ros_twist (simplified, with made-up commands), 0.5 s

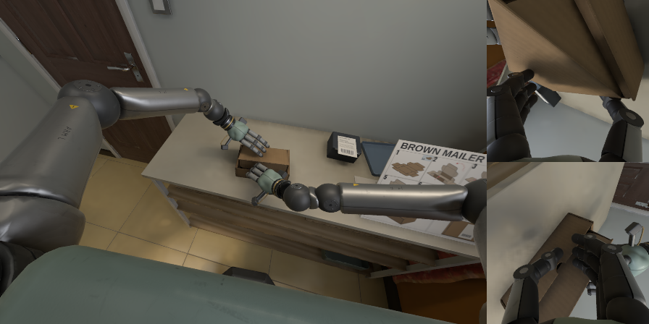R 513 32 868, 61 55 -57, 16 62 77, 13, tips 0 -17 145, 23 15 147, 0 14 146, -23 14 147. L 640 49 889, -3 -71 -70, 63 53 -57, 101, tips 0 60 145, 23 -60 146, 0 -59 147, -23 -59 147. Base. Head 10 52. Camera 129 13 1445, 60 11 -79, 17 -99 0

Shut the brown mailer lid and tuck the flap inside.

right_twist: {linear: {x: -0.007, y: -0.001, z: -0.008}, angular: {x: 0.00, y: 0.00, z: 0.00}}
right_gripper: {position: 0.014}
right_thumb: {thumb_x: 0.000, thumb_y: 0.000, thumb_z: 0.000}
right_index: {index_x: 0.000, index_y: 0.000, index_z: 0.000}
right_middle: {middle_x: 0.000, middle_y: 0.000, middle_z: 0.000}
right_ring: {ring_x: 0.000, ring_y: 0.006, ring_z: 0.000}
left_twist: {linear: {x: -0.003, y: 0.000, z: -0.002}, angular: {x: 0.02, y: -0.04, z: -0.01}}
left_gripper: {position: 0.100}
left_thumb: {thumb_x: 0.000, thumb_y: 0.002, thumb_z: -0.001}
left_index: {index_x: 0.000, index_y: 0.000, index_z: 0.000}
left_middle: {middle_x: 0.000, middle_y: 0.000, middle_z: 0.000}
left_ring: {ring_x: 0.000, ring_y: 0.000, ring_z: 0.000}
cmd_vel: {linear: {x: 0.000, y: 0.000}, angular: {z: 0.000}}
head: {pan: 0.00, tilt: 0.00}
